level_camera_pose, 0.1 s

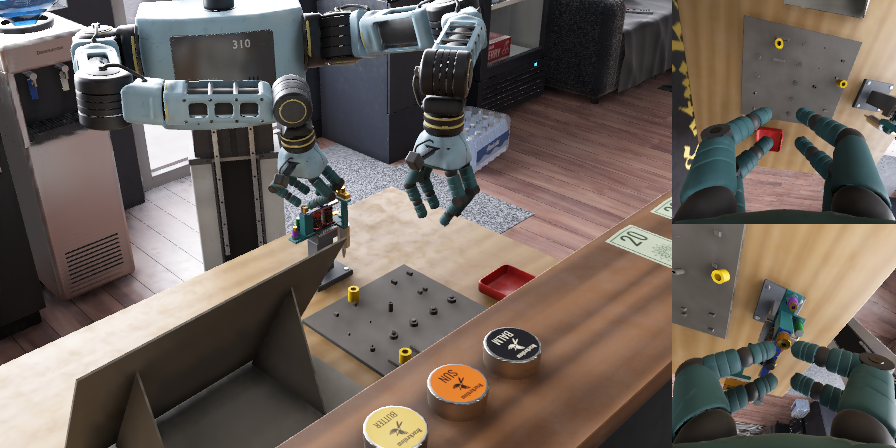R -69 663 1251, 8 98 19, -92 0 40, 12, tips 19 -15 109, 19 14 109, -19 14 109, -19 -14 109. L 146 579 1066, -1 100 0, -79 0 62, 24, tips 19 20 131, 19 -20 131, -19 -20 131, -19 20 131. Base. Camera 1639, -1 49 87, 100 3 0
R483666563508598519408500540012t500500500i500500500m500500500r500500500 L536645517499600500421500562024t500500500i500500500m500500500r500500500 B500500500

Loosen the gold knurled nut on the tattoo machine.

R485666560519598510452500588012
